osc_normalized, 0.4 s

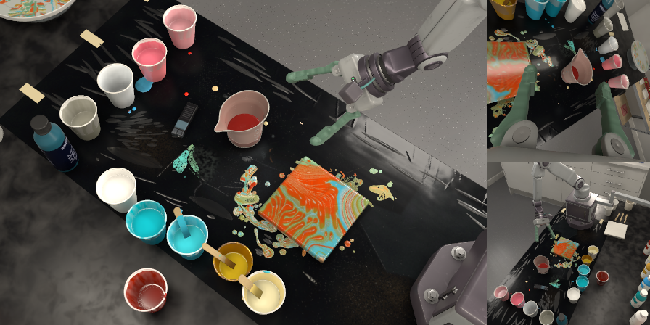R 424 -62 173, 57 51 -65, 81 -49 32, 100. Camera 219 381 954, 26 -34 -90, -80 -61 0

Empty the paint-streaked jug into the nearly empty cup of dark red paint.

[0.103, 0.002, -0.215, 0.371, 0.050, -0.676, -1.00]
